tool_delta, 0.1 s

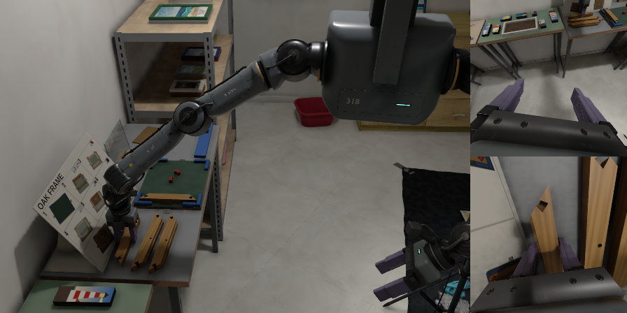R -396 1059 1091, 0 100 0, 100 0 -9, 42. L 314 790 666, -74 67 10, 32 22 92, 94. Base. Camera 1061, -1 56 83, 100 2 0

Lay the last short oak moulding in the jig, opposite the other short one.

R500500500500500500460 B500500500
